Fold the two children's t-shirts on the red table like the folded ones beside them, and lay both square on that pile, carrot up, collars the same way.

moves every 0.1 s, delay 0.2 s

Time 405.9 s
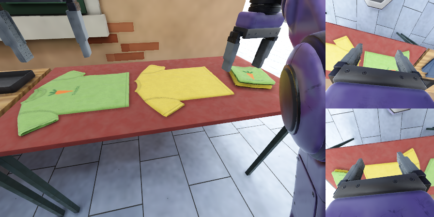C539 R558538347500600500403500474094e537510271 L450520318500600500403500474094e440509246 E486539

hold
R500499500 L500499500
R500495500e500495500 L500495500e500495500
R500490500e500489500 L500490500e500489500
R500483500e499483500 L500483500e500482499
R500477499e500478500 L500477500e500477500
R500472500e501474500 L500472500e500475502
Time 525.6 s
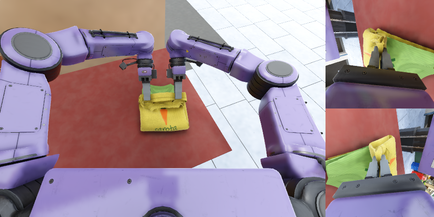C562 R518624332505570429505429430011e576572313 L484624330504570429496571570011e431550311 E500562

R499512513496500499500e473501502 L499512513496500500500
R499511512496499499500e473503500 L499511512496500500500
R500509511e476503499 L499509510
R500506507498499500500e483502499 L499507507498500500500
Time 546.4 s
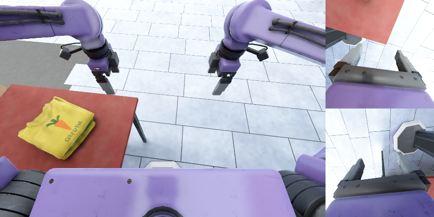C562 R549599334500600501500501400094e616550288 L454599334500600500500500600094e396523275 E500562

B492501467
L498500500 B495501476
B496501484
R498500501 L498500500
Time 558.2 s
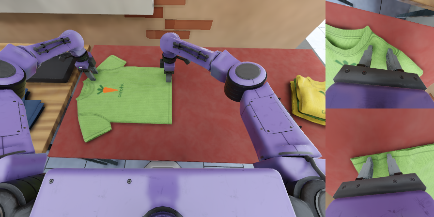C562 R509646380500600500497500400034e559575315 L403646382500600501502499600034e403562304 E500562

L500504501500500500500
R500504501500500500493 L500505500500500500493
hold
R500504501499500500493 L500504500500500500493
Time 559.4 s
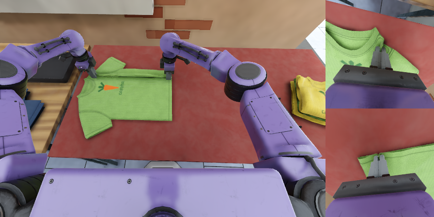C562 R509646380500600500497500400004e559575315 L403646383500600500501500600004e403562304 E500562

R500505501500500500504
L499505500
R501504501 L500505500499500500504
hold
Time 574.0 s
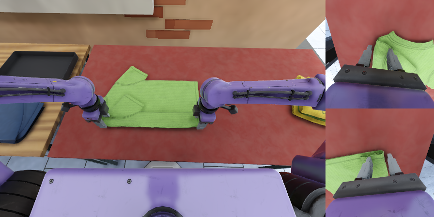C562 R542639309500600493499493400044e618559288 L436639310500600493501507600044e384534271 E500562

hold
R500495499e501498500 L500495500e499496500
R500487499e501490500 L500487500e499489500
R500480500e501482500 L500480500e499481500
R500478500e500479500 L500479499e500478501
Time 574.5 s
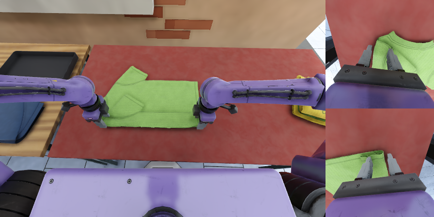C562 R542639309500600493499493400044e618559288 L436639310500600493501507600044e384534272 E500562

R500484500e500483500 L500484499e500483501
Le500491501
hold
hold
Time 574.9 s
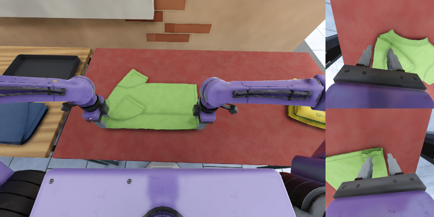C562 R542639309500600493499493400044e618560288 L436639310500600493501507600044e384534272 E500562

hold
hold
R501498507501500500493 L504498511501500500493
R502498515 L507496522
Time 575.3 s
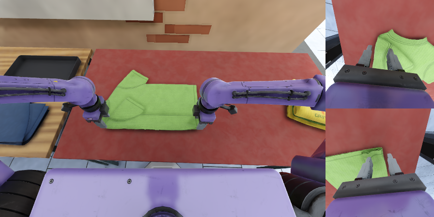C562 R542640309500600493499493400044e618560288 L436640310500600493501507600044e384534272 E500562

R502497523502501500500 L511495533502501500500
R502498528 L513495538
R502498530502501500500 L515495542502501500500e519501525
R502498532502500500500 L515495545503500500500e520504526
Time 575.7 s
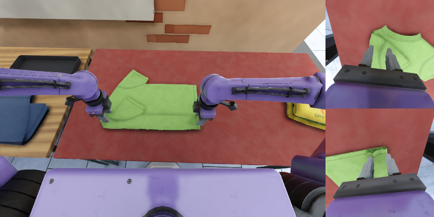C562 R542639315500600494498494400037e617559289 L439638319500600494502506600037e389533278 E500562

R502498533503500500500 L516496547503500500497
R502498535503500500500 L517497549503500500500
R503499536503501500500e492504509 L517498551503501499500
R503500538503501500500 L517499553503501499500
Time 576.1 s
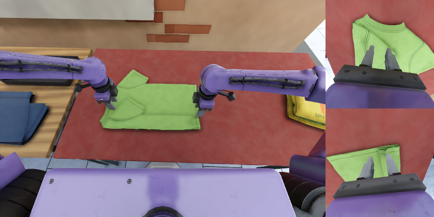C562 R543638325500600496498496400037e615558291 L443637332499600496502504600034e394534285 E500562

R503500538 L517500554
R502501539502500500500 L517501554503500500500e527517528
R502503538 L517503553502500500500
R502505538 L516505552
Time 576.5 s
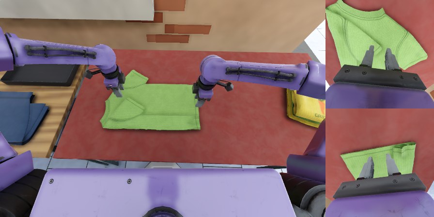C562 R544638337500600499497499400037e612560294 L449637350500600499503501600034e403537294 E500562

R501508537 L516509550
R501511535501500500500e485510513 L515511549
R501513534e484511513 L514514546
R502513532e485514512 L512515544
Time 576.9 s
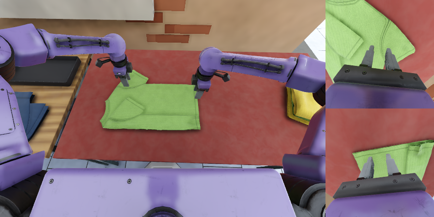C562 R544641351500600499498499400037e606561300 L455639369500600499503501600034e416546306 E500562

R501513530 L512516540
R501514527 L510515538
R501514525 L509515534
R501512521 L508513529
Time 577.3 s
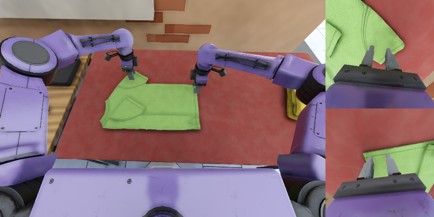C562 R545644361500600500497500400037e602565303 L459644382500600499503501600034e425555311 E500562

R500508514 L505510519
hold
hold
R500499500
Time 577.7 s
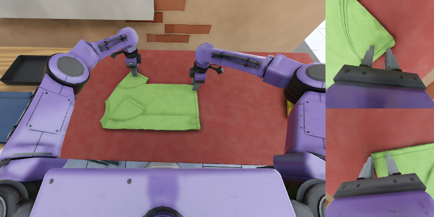C562 R545648367500600500498500400037e597568306 L462648390500600500503500600034e437568314 E500562

hold
hold
R499504500 L499504501
R495509498 L497510500
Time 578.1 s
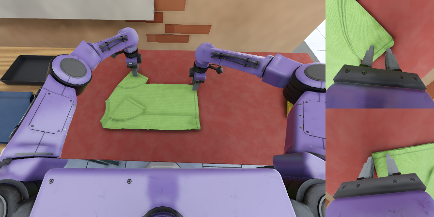C562 R545648368500600500498500400037e596568306 L461648391500600500503500600034e438569314 E500562

R494514497 L497516500
R495515498 L497517500
R498514499 L499514500
R499510500 L500511500
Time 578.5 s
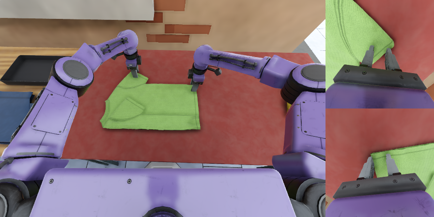C562 R544651367500600500497500400037e596569307 L461651391500600500503500600034e438571314 E500562

R500507500500500500497 L500508500
R500507500500500500496 L500508500
R500506500499500500490 L500506500
R500505501 L500505500
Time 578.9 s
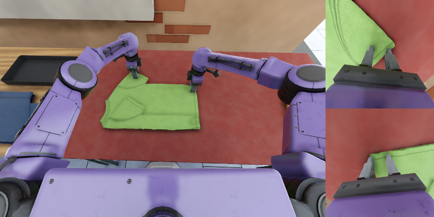C562 R543653368500600501497501400033e594570308 L460653392500600501503499600034e440574315 E500562

R501504502500500500510
hold
hold
hold
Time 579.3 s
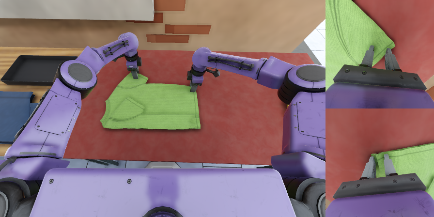C562 R543653368500600500497500400035e594570308 L461653392500600501503499600034e439574315 E500562

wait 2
R500504501500500500493 L500505500499500500493
hold
R500504501500500500493 L500504500500500500493
hold
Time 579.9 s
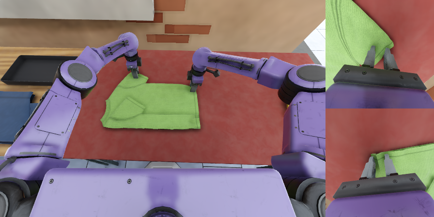C562 R543653368500600500497500400028e595570308 L461653392500600501503499600027e439574315 E500562

R501504501500500500493 L500504500500500500493
hold
R501504501500500500494 L500504500499500500495
hold
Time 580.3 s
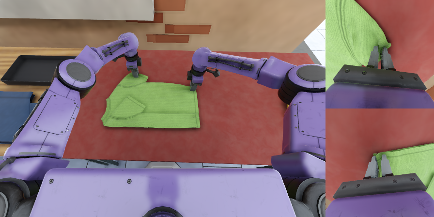C562 R543653367500600500497500400015e595570308 L461653392500600501503499600014e439573315 E500562

R501503501500500500497 L500505501499500500497
hold
R501504501500500500497 L500504500
L500504500500500500497
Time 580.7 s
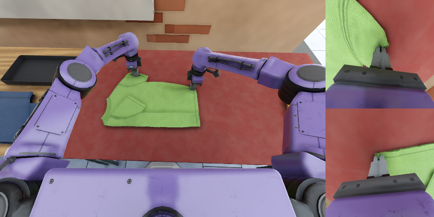C562 R543653367500600500497500400004e595570308 L461653392500600501503499600004e439573315 E500562

hold
R501504501499500500504
L499504500499500500504
hold
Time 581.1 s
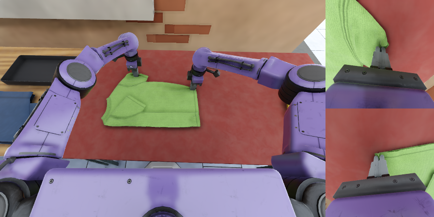C562 R543653367500600501498501400003e595570308 L461653392500600501503499600003e439573315 E500562

R501503501500500500500
hold
R501504501
hold
L500505501
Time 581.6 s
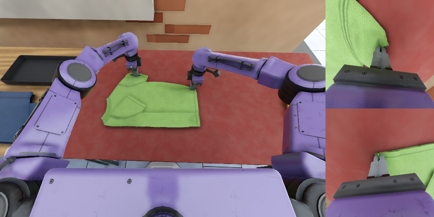C562 R543653367500600500498500400004e595570308 L461653392500600501503499600003e439573315 E500562

hold
hold
hold
hold
R500501500501500500500 L499499496502500500500
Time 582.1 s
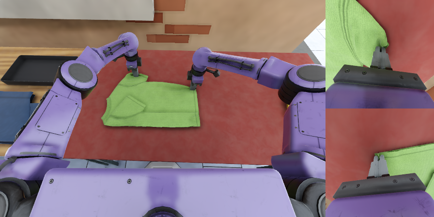C562 R543653368500600500497500400004e595570308 L461653392500600500503500600003e440574315 E500562

R500499498503500500500 L499493492503500500500
R500496497504500500500 L499487487504500500500
R500494495505500500500 L499482484505499499500
R500492494506500500500 L500479482506500499500
R500491494506500500500 L499479481506500499500
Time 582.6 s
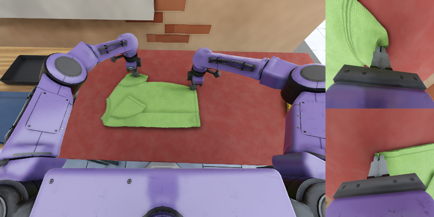C562 R543653366500600503497503400004e596569306 L460652389500600503503497600003e434566313 E500562

R500490494507500499500 L499479480506500500500
R500490494507500499500 L499479479506500500500
R500491493507500499500 L500479477506500500500
R500490492507500500500 L499478476507500500500
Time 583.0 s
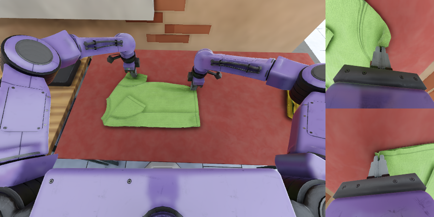C562 R543650365500600510497510401004e599566305 L460645383500599511502489599003e425553311 E500562

R500490491508500500500 L499478474508500500500e483466480
R500489491509500500500 L499477473508500500500
R500490490509500500500 L499476471509500499500
R500489489509500500500 L500476470509500499500
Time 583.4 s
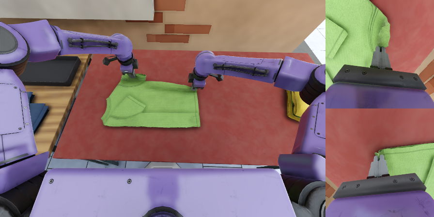C562 R543647362501598518498518402004e603563302 L460637375500598519502481598003e420540305 E500562

R500491489510500500500 L499478470509500500500
R500492489510500499500 L500482469509500500500
R500495489510500499500e511500491 L499488470510500500500
R499497489511500499500 L499495470510500500500e511470477
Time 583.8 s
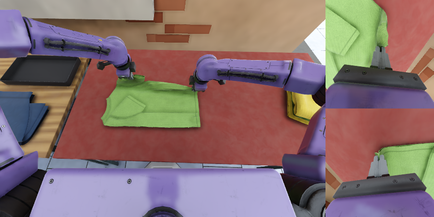C562 R543643359501596529498529404004e608561299 L460629366501595530502470595003e416528296 E500562

R499500489511500500500 L499502470511500500500e520472480
R500501489512500500500 L499508470511500500500e526476484
R500504489512500500500 L499513469511500500500e521485490
R500504490512500500500 L499517469511500500500e503498499
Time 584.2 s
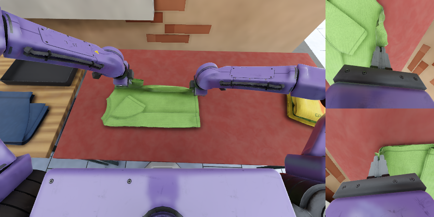C562 R543642355502591540498540409004e611561296 L460627356501591541502459591003e419518288 E500562

R499505491512500499500 L499519471511500499500e485512508
R499505491512500499500 L500519474512500499500
R499506491512500499500 L500518476512500499500
R500505492511500500500 L501516477512500499500
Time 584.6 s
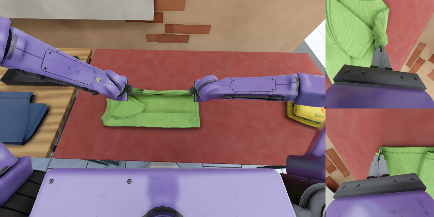C562 R543643352502585553498553415004e613563294 L459632345500585552502448585003e422516287 E500562

R500505493510500500500 L501515478512500499500
R500505494510500500500 L501515479512500499500
R499505494510499500500 L500516481511500499500
R499505495509499500500 L500516483511500499500
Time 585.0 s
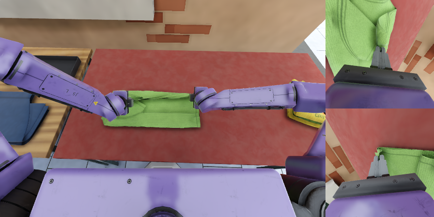C562 R543645349502578563498563422004e614566293 L459638337501577563502437577003e415524292 E500562

R500506495508500500500 L500515484510500500500
R500506496508500500500 L500515485509500500500
R500506496507500500500 L500514486508500500500
R500505497507500500500 L500513488508500500500
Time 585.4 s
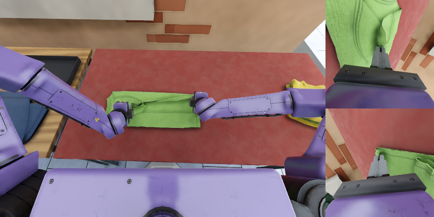C562 R543647347502571571499571429004e615569293 L459643331502569572501427569003e414534299 E500562

L500509491
hold
R500500499
hold
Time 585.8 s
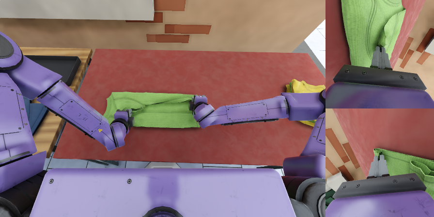C562 R543649346502565576498576435004e614572293 L459647327502562578501422562003e415544305 E500562

hold
hold
R500497499496500499534 L499498503496500500535
R500495499493500500500 L499497505491500500500
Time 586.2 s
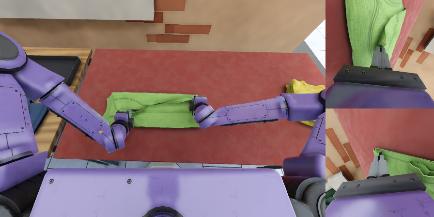C562 R543649346502565576498576435004e614572293 L459648327502562579501421562003e415545305 E500562

R499494498489500500500 L499496505488500500500
R499497497487500500500 L499497503485500500500
R500498499485500500500 L500498502484500500500
R500500499483500500500e501489499 L500499501482500500500
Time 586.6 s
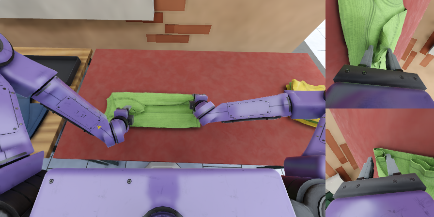C562 R543647346502571571499571429038e615570293 L459647328502569573502427569038e415540303 E500562

R501501500481500501500 L500500500480500501500
R501501499481500501500 L500501500480500501500
R501501500481500501500 L501501500480500501500
R501501500481500501500 L501502500480500500500
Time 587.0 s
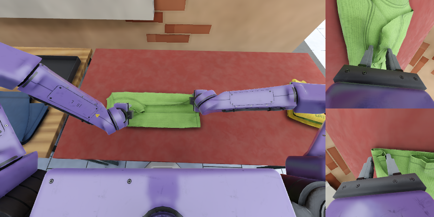C562 R543647345502583555498555417038e615566293 L459646328501582557502443582038e416530297 E500562

R501502500480500500500 L500502499479500500500
R501502500481500501500 L500501500480500500500
R501502499482500501500 L501500501482500500500e553481491
R501502499484501501500 L503499502485500499500
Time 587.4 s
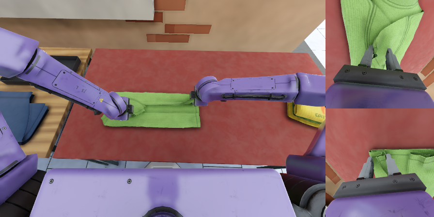C562 R543647345501593536498536407038e613562294 L459647328500593536502464593038e424521293 E500562

R500501498486500500500 L503500500486500499500
R499501496486500500500e495502505 L500502495486500499500
R498501493487500500500 L497502490485501500500
R500501490486500500500 L498502487485501500500
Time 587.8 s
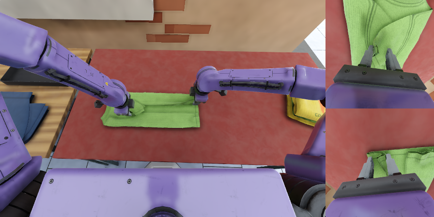C562 R543648345501599516498516401038e609561297 L459647328501599517502483599038e428519292 E500562

R501501489486500501500 L499501484485500501500
R502501489486500501500 L500501484485500501500
R501501489488500500500 L498502484486500500500
R500500489489500500500 L498501485488500500500
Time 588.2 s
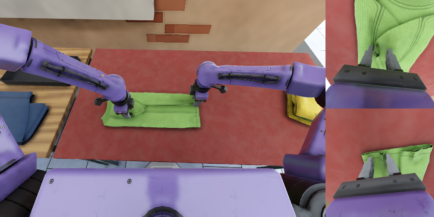C562 R543649342500600502498502400038e608561298 L458648324500600502502498600038e420524294 E500562

R500500490492500500500 L498501485490500500500
R500500491 L499500485
R501500492498500500500 L499501484495500500500
R500500492499500500500 L499500483497500500500
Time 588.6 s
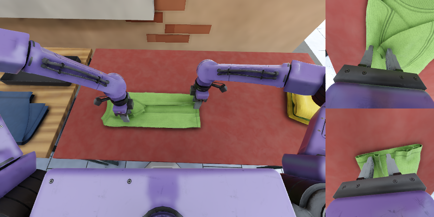C562 R544649338500600490498490401038e607561299 L458648319500599488502512599038e415528295 E500562

R500500493499500500500 L498500483497500500500
R499500493 L498500483497500500500
R500500493499500500500 L498500484497500500500
R500500492498500500500 L499500484497500500500
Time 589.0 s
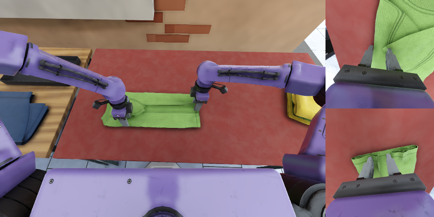C562 R544649335500599489498489401038e608561299 L458648313500599484503516599038e414528295 E500562

R500500492 L499500486497500500500
R499500492e503502498 L499501488497500500500
R499500492499501500500e503502498 L499500491497500500500
R500500491500502500500e504502497 L500500495498501500500
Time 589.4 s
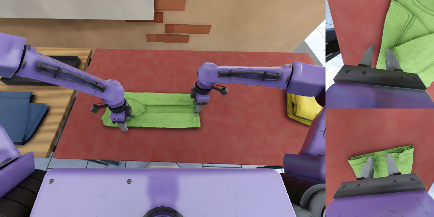C562 R544649333500599487498487401038e608561298 L457648309500598481503519598038e413527294 E500562

R500498491501505500500 L501498498499503500500
R500496490502509499500 L504496500500505500500
R500493490504512499500 L508492502502507499500
R500490489504514499500 L512488505503508499500
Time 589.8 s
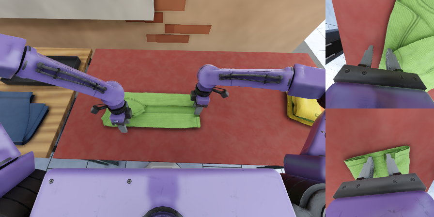C562 R543649330500599487495487401038e609562297 L457648307500598479504521598038e413528294 E500562

R500486488505514499500 L515484507503508498500
R500483488504514499500 L518480509503508498500
R500480487504514499500 L522477511502509498500
R500478487504514499500e509489488 L524475514503509498500
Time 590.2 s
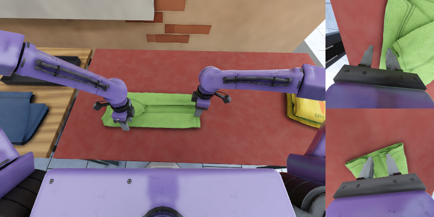C562 R543645326499600493477493403038e612557294 L462644309500598482514518597038e414525293 E500562

R500477487504514499500 L526474516503509498500
R501476487504514499500 L527473517503508498500e507496499
R501480489503511499500 L523477515502506499500e506498500
R500487493502507499500 L514485509501504499500
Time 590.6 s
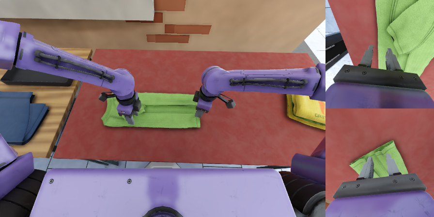C562 R543638322499600498463498407038e615555291 L469636313500599485524515596038e416524292 E500562

L506494504
R500499499
hold
L500500500
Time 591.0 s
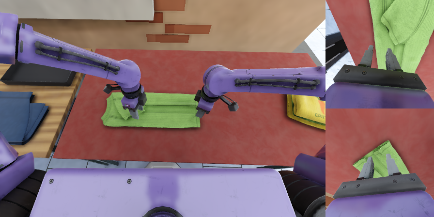C562 R544634320500600500456500410038e616551288 L474631317500599486528513595038e417523292 E500562

R500500500500501500508 L501500501500500500508
R499501499500504500500 L508500507501504500500
R499501498500508500500 L516500515501508500500
R499502497500511500500 L524500523502512499500
